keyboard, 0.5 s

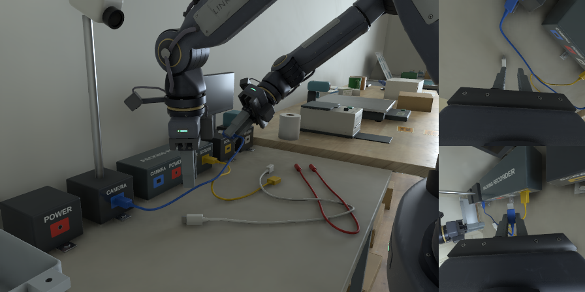R 36 217 831, -64 66 -39, 36 71 60, 15. L -48 237 594, 5 100 7, 2 -7 100, 25. Base. Camera 322, 1 29 96, 100 -2 0

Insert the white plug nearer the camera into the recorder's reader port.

R> w1 x15 L> a6 f15 s15 k3 q3 j2
